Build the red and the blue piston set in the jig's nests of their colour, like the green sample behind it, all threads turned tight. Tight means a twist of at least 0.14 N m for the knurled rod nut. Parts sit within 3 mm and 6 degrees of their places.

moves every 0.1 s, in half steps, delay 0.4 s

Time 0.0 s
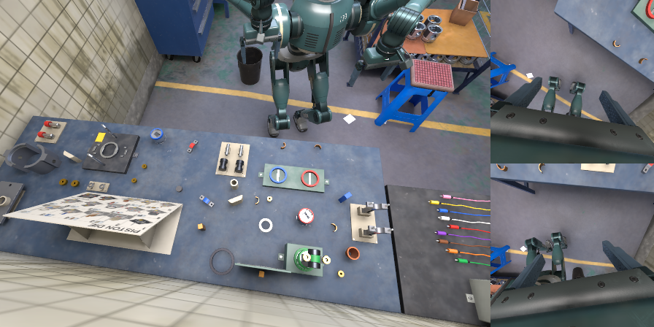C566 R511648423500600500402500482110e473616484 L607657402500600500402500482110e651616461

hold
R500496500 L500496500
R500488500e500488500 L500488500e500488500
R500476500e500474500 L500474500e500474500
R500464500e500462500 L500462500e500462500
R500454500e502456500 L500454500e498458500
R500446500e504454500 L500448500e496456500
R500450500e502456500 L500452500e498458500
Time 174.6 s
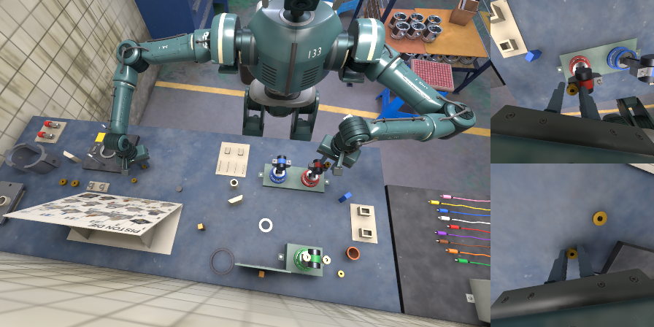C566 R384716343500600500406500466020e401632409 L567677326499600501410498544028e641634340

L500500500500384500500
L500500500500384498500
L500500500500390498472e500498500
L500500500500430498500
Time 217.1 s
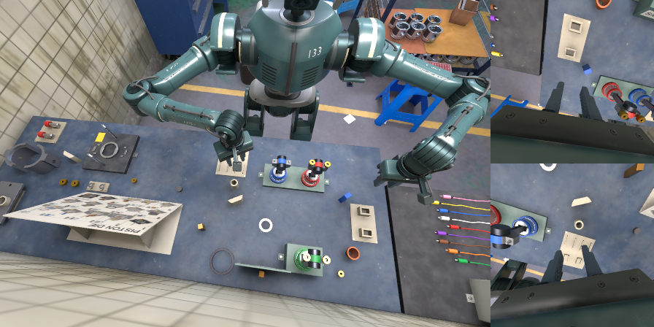C566 R481672328500600500408500462036e415628367 L604668305500600500401500512032e657628357

R373520500e476498573
R373522500
R375522500500502502500
R375524500
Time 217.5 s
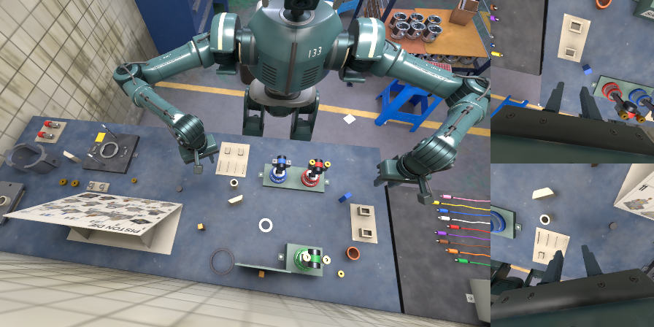C566 R458675328501600500407501463036e407628382 L604668305500600500401500512032e657627357

R375526500500502500500
R375528500500502500500
R377532500
R377534500500502502500
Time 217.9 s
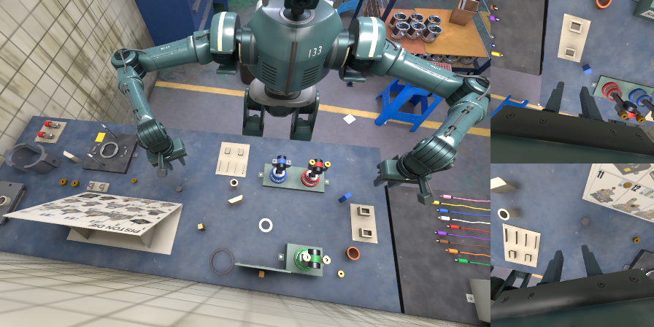C566 R431680328500600500407501464036e402628396 L604668305500600500401500512032e657627357

R379538500
R387546501
R401552499
R432550500
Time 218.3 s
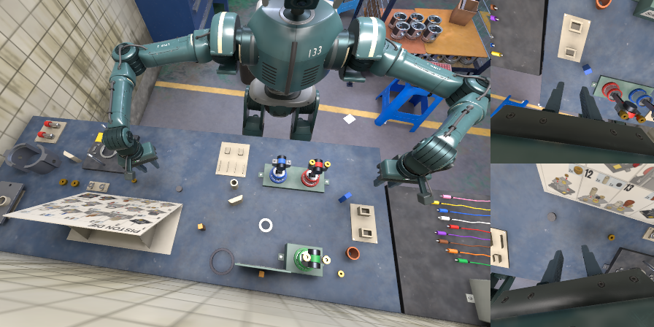C566 R405686328501600500406501466036e401628402 L604668305500600500401500512032e657627357

R462544498
R486526498
hold
hold
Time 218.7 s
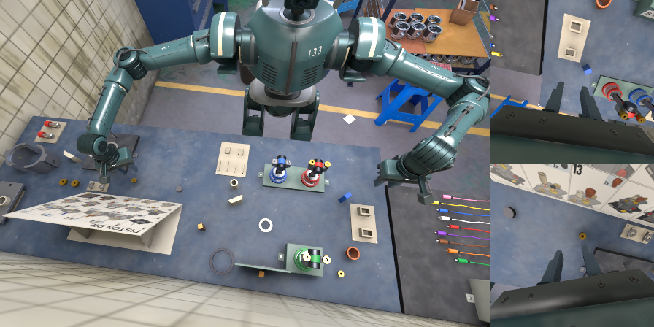C566 R381695328500600500406500467036e402631399 L604668305500600500401500512032e657627357

hold
R501518494e502518496 Le498512498
R503538490
R505552489
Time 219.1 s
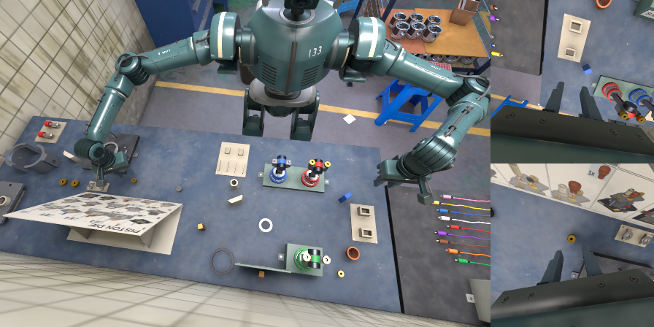C566 R376701328500600500406500466036e403633396 L604668305500600500401500512032e657627357

R505554493
R502552498
R502542500
R500524500
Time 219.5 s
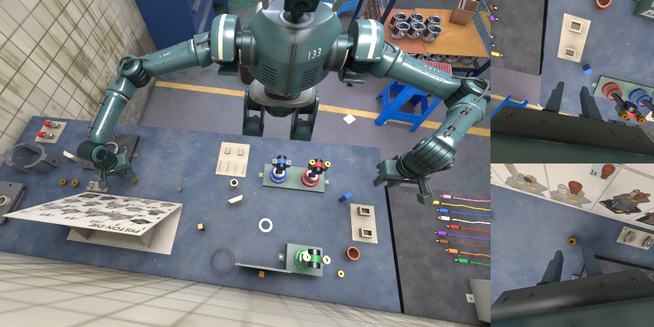C566 R376705327500600500406500466036e403636395 L604669305500600500401500512032e657629357

hold
hold
hold
R498498502500500498500
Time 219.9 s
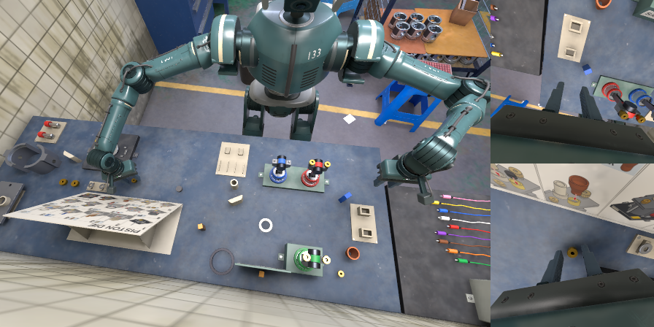C566 R376715326500600500406500466036e404639392 L604668305500600500401500512032e657629357

R498498502500500498480
R498500502
hold
hold
hold
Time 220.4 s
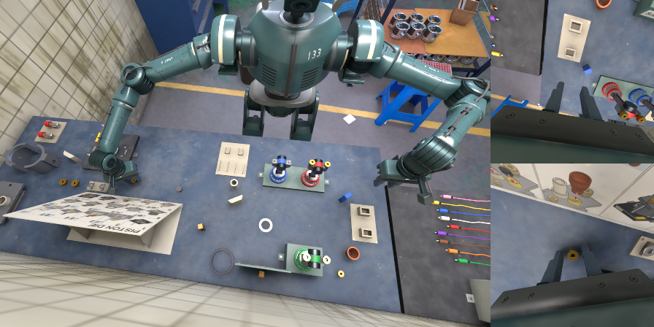C566 R376716326500600500406500466036e404640392 L604668305500600500401500512032e657629357

hold
R500480498500500500496
R504456496500498500500
R517426488500490500500
R536410480500476500500
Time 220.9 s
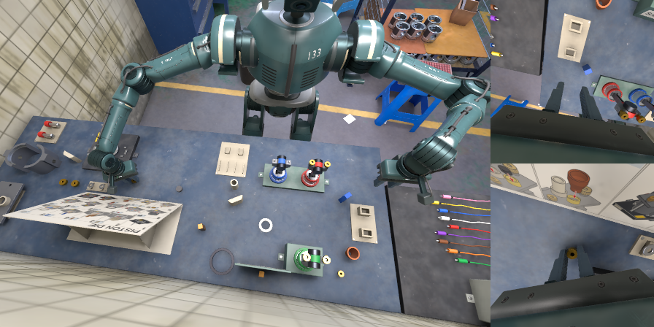C566 R376716326501600500406500466019e404640392 L604668305500600500401500512032e657629357

R564406477500454500500
R586416478500434500500
R600430480500418498500
R609442482500410498500e500484496
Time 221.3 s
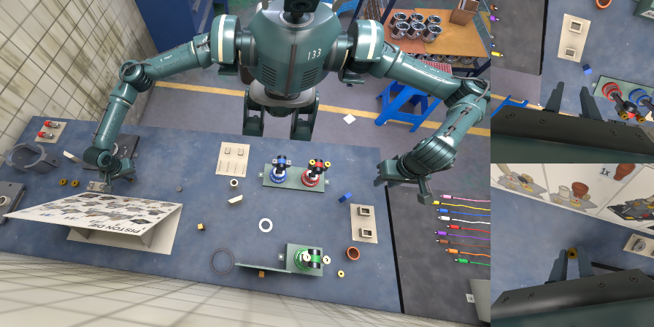C566 R378707325501600500407500464019e404637393 L604668305500600500401500512032e657629357

R615452485500406498500e502488486
R617458489500406500500e504494481
R620464492502406500500e507498473
R620466494502406498500e510494463
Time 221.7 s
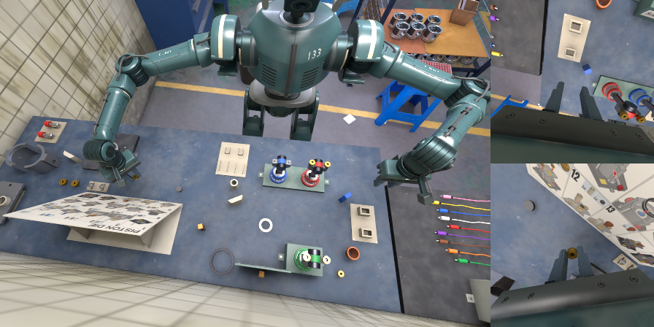C566 R394690321500600500431500427019e403633395 L604668305500600500401500512032e657629357

R622470494502406498500
R622474496500406498500
R625476498500406498500
R625476500500406498500
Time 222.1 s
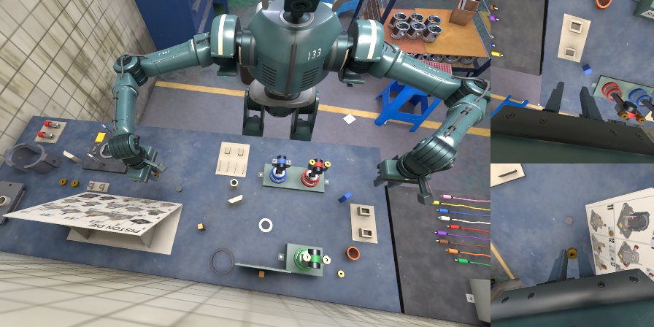C566 R419680319499600500493500400019e403631391 L604668305500600500401500512032e657629357

R625478502500406500500
R623482504500406500500
R623484506502406500500e548494426
R623484506502406498500e556490425
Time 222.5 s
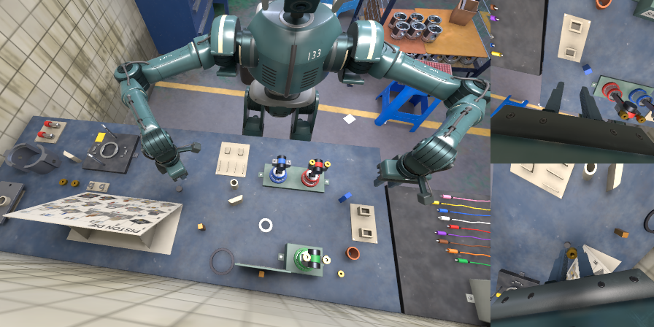C566 R445674318500600500559500419019e407631381 L604668305500600500401500512032e657629357

R624484508500406498500
R624486512500406500500
R624488514500406500500e580484428
R625490516502406500500e583468436 Le500506500
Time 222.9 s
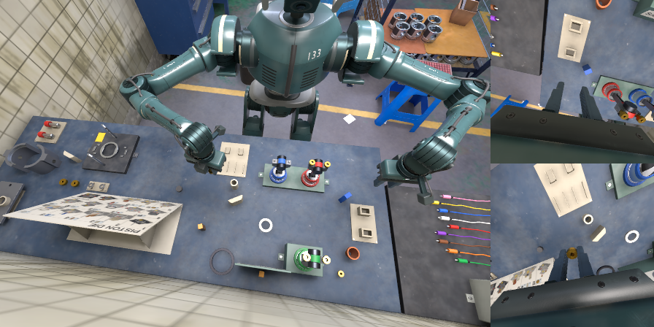C566 R474670319499600500599501484019e419630362 L604668305500600500401500512032e657628357

R625492518502410498500e592476441
R625492520500416498500e599488446
R620500527500434498500e598494457
R608506530500454498500
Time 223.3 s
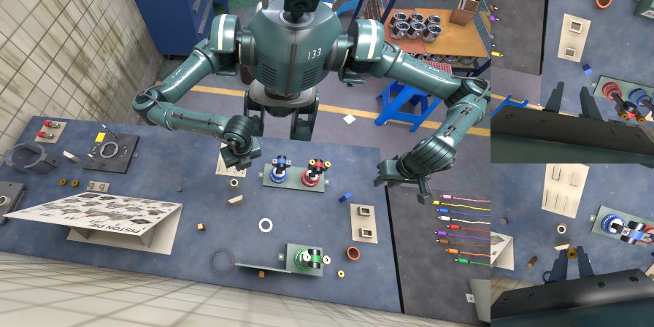C566 R500667321499600500586501551019e436626347 L604668305500600500401500512032e657629357

R578516529500476500500
R547518525500490500500
R518516516
hold
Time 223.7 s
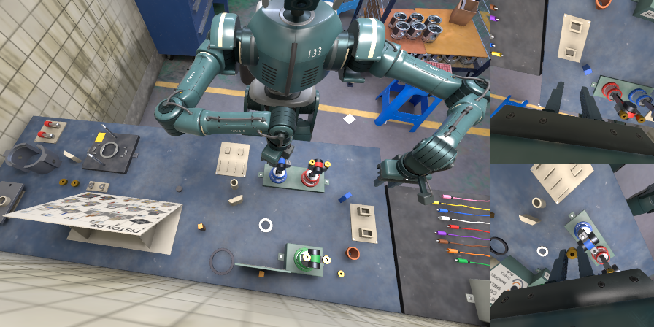C566 R526667326499600500547500588019e456624338 L604669305500600500401500512032e657630357

R500500500500500498500
hold
hold
R498504498
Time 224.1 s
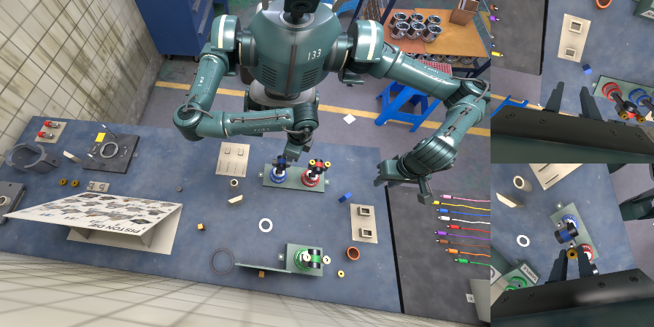C566 R535670331499600500540500592019e462626336 L604668305500600500401500512032e657629357

R498510498
R500512498
R500512498
R500510498
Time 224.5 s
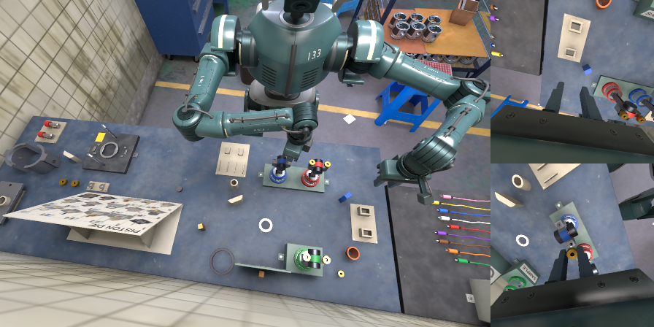C566 R535670331500600500540500592019e461626336 L604668305500600500401500512032e657629357

R500512498
R500512498502500498500
R500512498
R500510500
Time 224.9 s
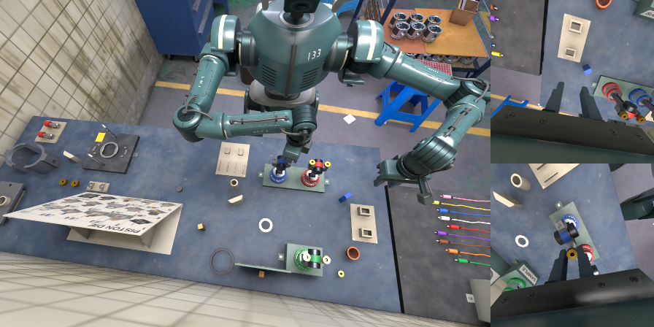C566 R535672330500600500540500592019e461627336 L604668305500600500401500512032e657629357

R500512500
R500512500
R500512500
R500500500
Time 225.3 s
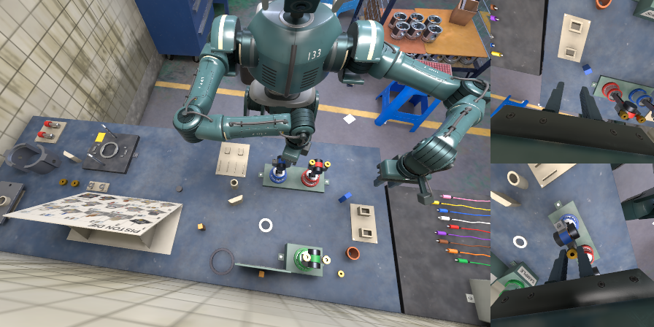C566 R535674330501600501540499592019e461629337 L604668305500600500401500512032e657629357

hold
hold
hold
hold
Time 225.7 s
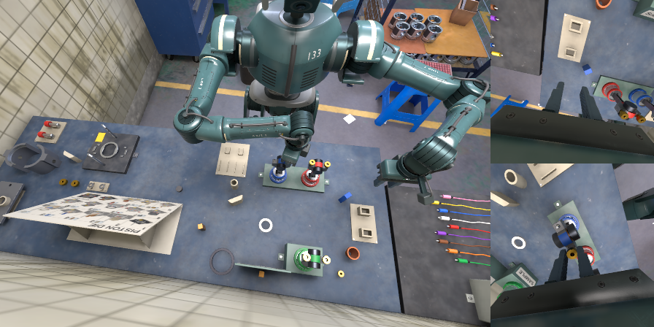C566 R535676330501600501540499592019e460630337 L604668305500600500401500512032e657629357

hold
R500500500500548502500
R500500500500596502500
R500500500500616500500
R500500500500618500500
R500500500500618500500e500496500
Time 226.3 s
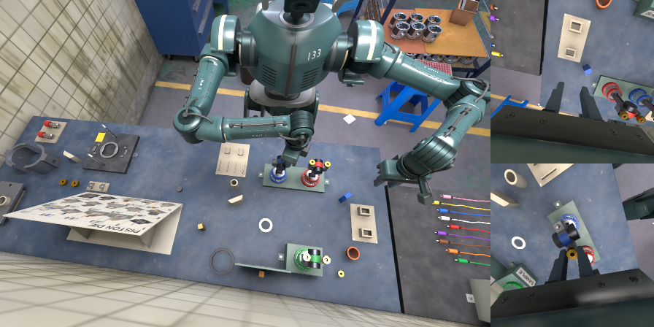C566 R535676330501600501540499592019e460630337 L604668305500600500401500512032e657629357

R500500500500618502500
R500500500500618502500
R500500500500618500500
R500500500500620500500e498498500
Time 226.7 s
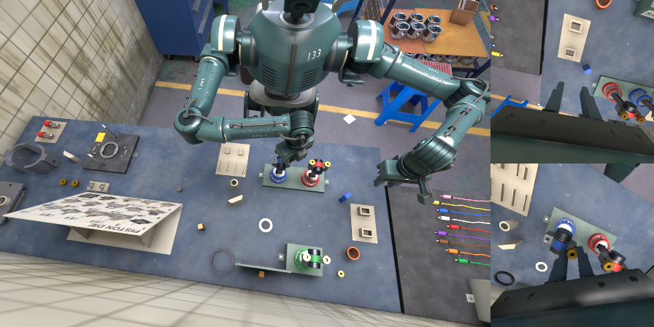C566 R535676330501600501592499539019e461631337 L604668305500600500401500512032e657629357

R498500500500620502500
R500500500500618502500
R500500500500618500500
R500500500500618500500e498500500
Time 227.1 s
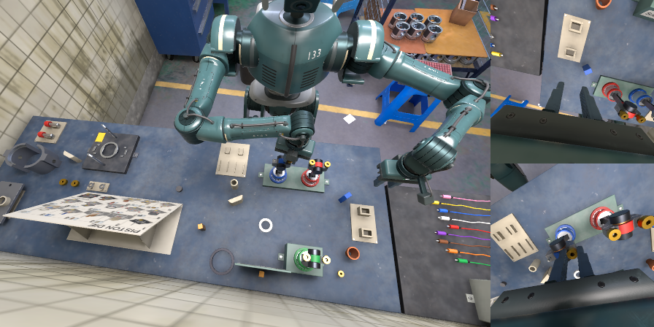C566 R535676330501600500585499447019e461630337 L604668305500600500401500512032e657629357

R500500500500620500500
R500500500500620500500
R500500500500618500500e498500500
R500500500502618500500
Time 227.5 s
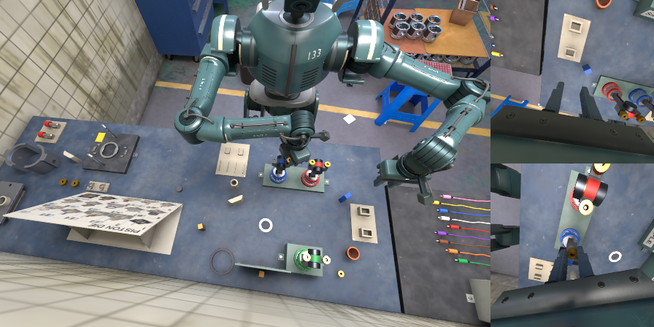C566 R535676330501600500515500401019e461630337 L604668305500600500401500512032e657629357

R500500500502618500500
R498500500500620500500e498496500
R500500500500618500500
R500500500500618500500
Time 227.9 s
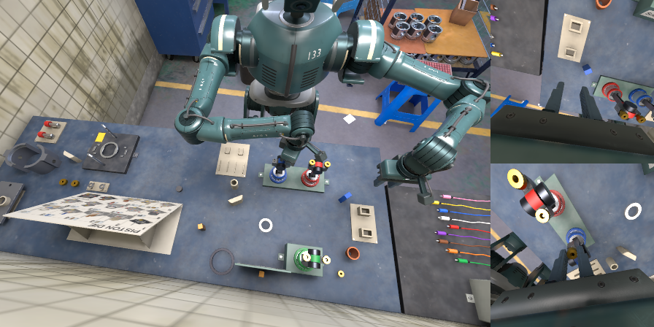C566 R535676330501600500444500417019e461631337 L604668305500600500401500512032e657629357

R500500500500620500500
R500500500500620500500
R500500500502618500500e500498500
R500500500502618500500
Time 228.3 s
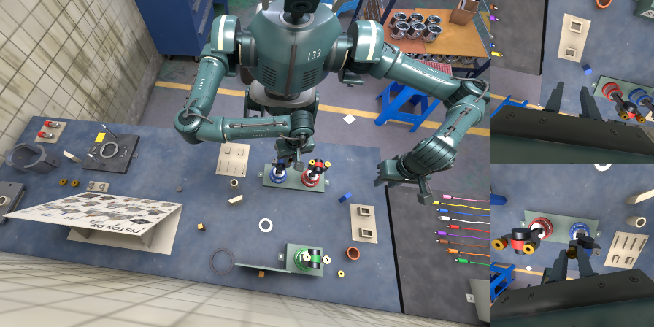C566 R535676330501600500401501489019e461630337 L604668305500600500401500512032e657629357

R500500500500610502500
R500500502500572502500
hold
hold
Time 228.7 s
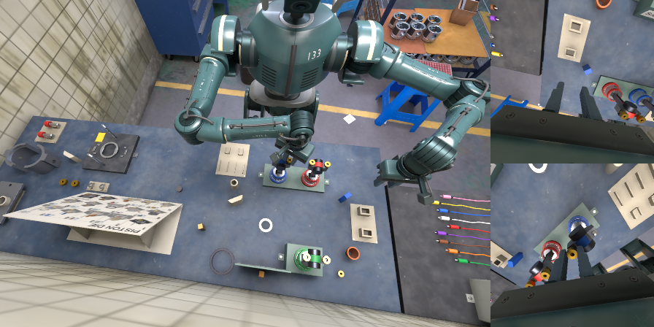C566 R535676330501600500427501568019e461631337 L604668305500600500401500512032e657629357

hold
R498500500500500500510
R498500500500500500509
hold
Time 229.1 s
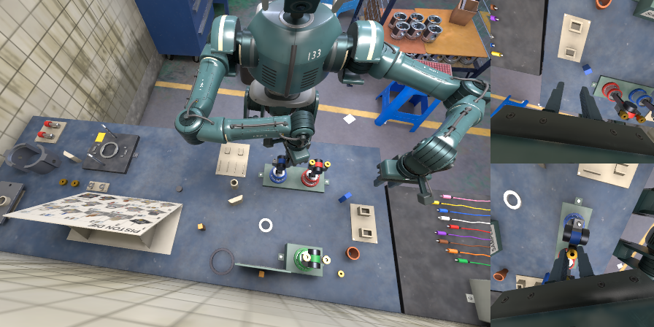C566 R535676330501600500471500596019e461631337 L604668305500600500401500512032e657629357

hold
R502500500500476500500
R502500500500430500500
R500500500500396500500
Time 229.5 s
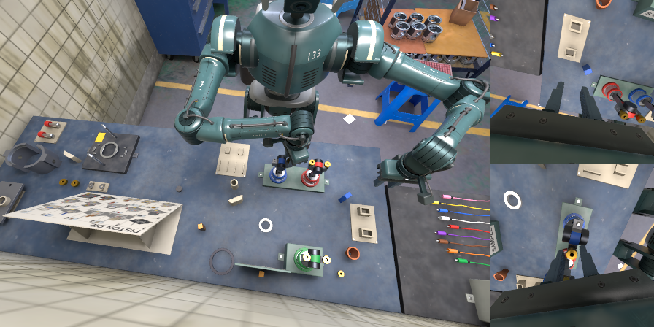C566 R535676330501600500471500596028e461631337 L604668305500600500401500512032e657629357

R500500500500386500500e498496500
R500500500500384500500
R500500500500382500500
R500502500500382500500
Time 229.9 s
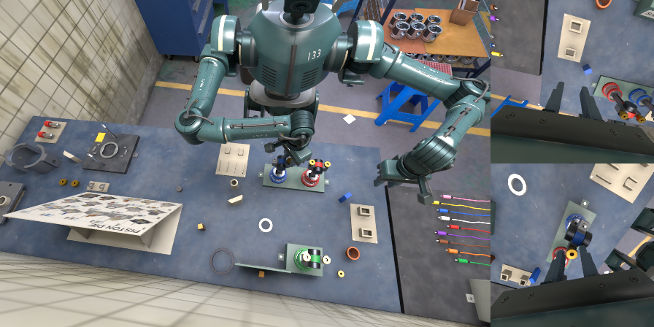C566 R535676330501600500442500582028e461631337 L604668305500600500401500512032e657629357

R500500500500384500500
R500500500500384500500
R500500500500384500500e500496500
R500500500500384500500
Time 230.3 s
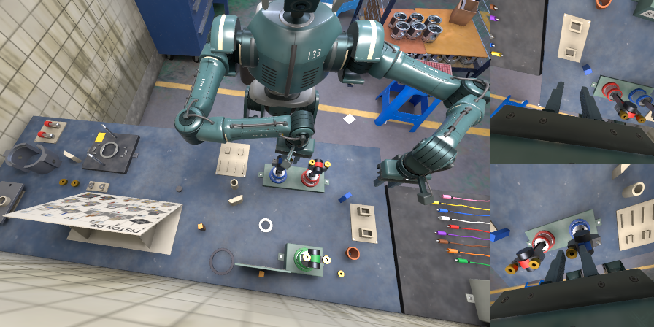C566 R535677330501600500401501511028e461631337 L604668305500600500401500512032e657629357

R500500500500384500500
R500500500500382500500
R500500500500382500500
R500500500500384500500
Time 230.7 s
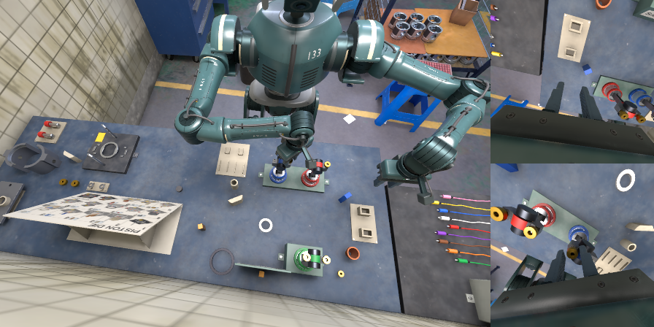C566 R535677330501600500426501433028e461631337 L604668305500600500401500512032e657629357

R500500500500384500500e500494500
R500500500500382498500
R500500500500382498500
R500500500500384500500
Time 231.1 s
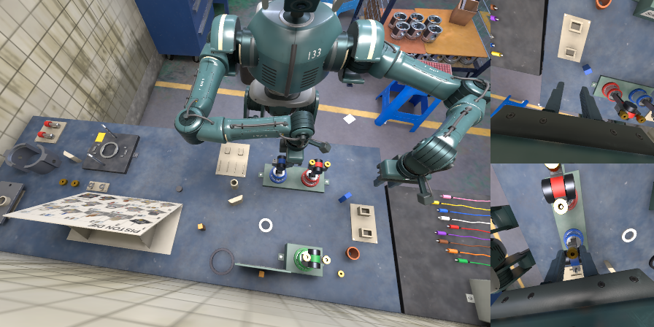C566 R535677330500600500501500400028e461631337 L604668305500600500401500512032e657629357

R500498500498384500500
R500500500500384500500
R500500500500384500500
R500500500500382500500
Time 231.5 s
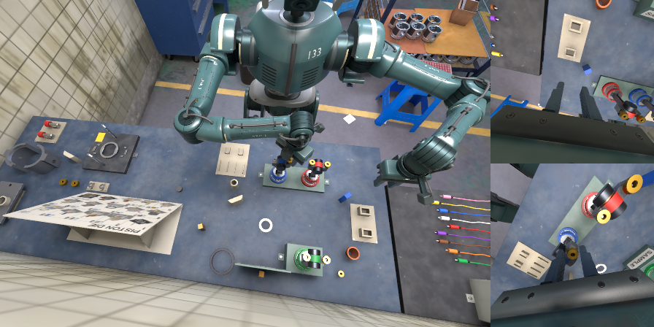C566 R535677330501600501575500434028e461630337 L604668305500600500401500512032e657629357

R500500500500382498500
R500500500500384498500
R500500500500384500500
R500500500500408500488
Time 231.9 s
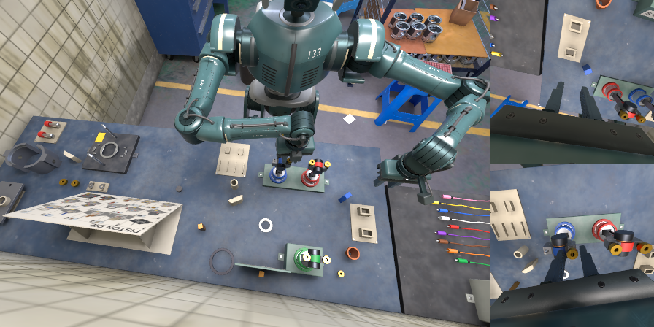C566 R535677330500600500597500523028e461630337 L604668305500600500401500512032e657629357

R500500500500452500500
hold
hold
R500500500500526500500e498494500
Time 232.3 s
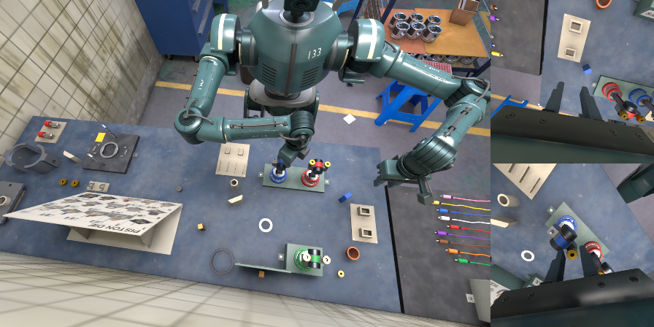C566 R535677330500600501552499585028e461631337 L604668305500600500401500512032e657629357

R500500500500572500496 Le500508500
R500500500500604500500e498498500
R500500500500614500500
R500500500500616500500
